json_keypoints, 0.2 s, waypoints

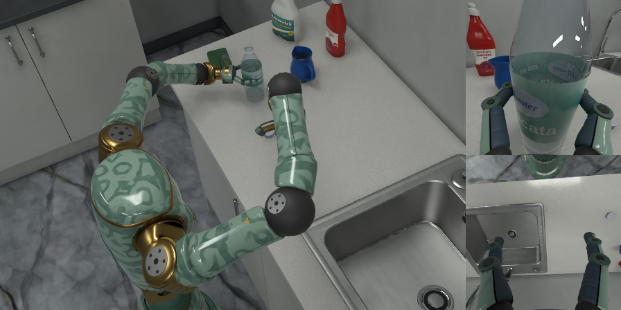R 357 -30 332, 0 0 -100, 0 100 0, 83, tips 0 -50 96, 0 49 97. L 485 430 115, 87 -49 0, -49 -87 0, 47, tips 0 34 96, 0 -24 97. Camera -1 -778 1330, 19 61 -77, 90 -42 -11
{"right": {"points": [356.7, -29.9, 452.3, 356.6, -81.8, 332.5, 356.5, 21.4, 332.2], "thumb": [0.0, -49.5, 96.5], "index": [0.0, 49.0, 96.9]}, "left": {"points": [380.1, 488.7, 114.2, 468.5, 400.9, 114.7, 501.2, 459.3, 114.8], "thumb": [0.0, 33.6, 96.2], "index": [0.0, -24.2, 96.6]}}

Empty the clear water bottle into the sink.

{"right": {"points": [356.5, -30.1, 452.3, 356.5, -81.9, 332.4, 356.4, 21.3, 332.2]}, "left": {"points": [390.5, 449.4, 127.9, 482.5, 368.1, 127.5, 508.0, 413.5, 128.5], "thumb": [0.0, 15.2, 94.4], "index": [0.0, 4.9, 85.6]}}
